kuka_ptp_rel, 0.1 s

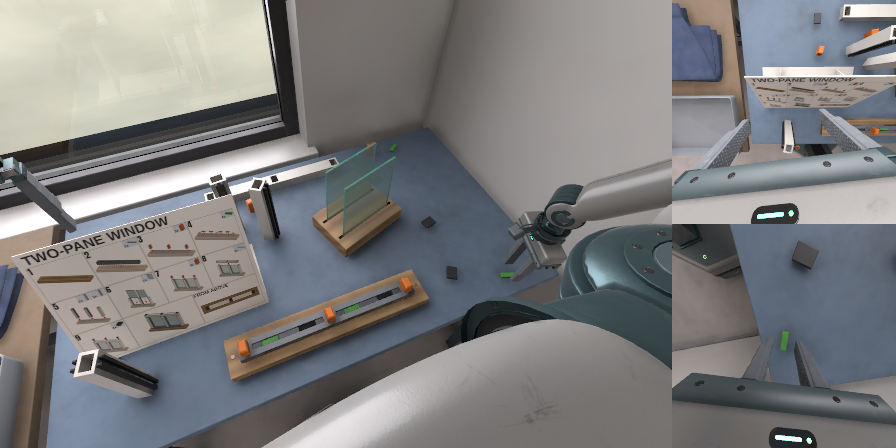R joints 68 93 -127 103 71 -33 -43, 240 -644 42, 0 0 -100, 89 -46 0, 39. L joints 82 43 -74 102 86 -101 57, 610 250 374, 0 0 -100, 0 -100 0, 128. Torso joints 873. Base. Head -30 54. Camera 118 -38 809, 51 -29 -81, -50 -87 0

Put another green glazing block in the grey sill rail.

R: PTP_REL {A1 -0.63, A2 -0.91, A3 -0.43, A4 -0.81, A5 -0.05, A6 1.13, A7 0.48}
